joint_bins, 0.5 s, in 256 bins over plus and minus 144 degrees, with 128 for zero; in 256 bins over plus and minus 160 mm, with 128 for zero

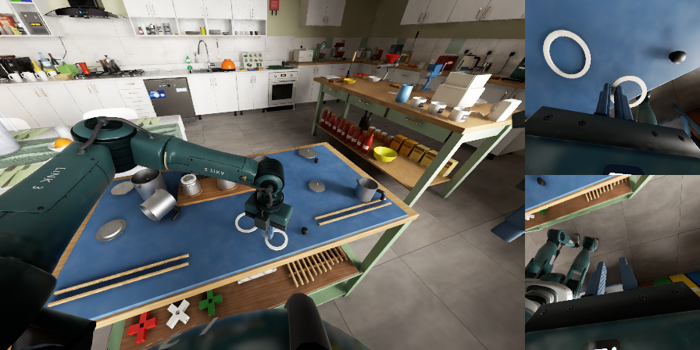R joints 0 135 9 121 -46 75 3, 331 -317 1093, -1 1 -100, 44 -90 -1, 25. L joints 93 25 -106 107 -92 75 67, 399 56 872, 0 0 -100, -27 -96 0, 8. Torso joints 373. Base. Head 11 39. Camera 114 16 1313, 77 15 -62, 19 -98 0

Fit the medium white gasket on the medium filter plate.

128 128 128 128 128 128 128 57 130 128 128 128 131 129 127 1 127 128 128 128 128 128
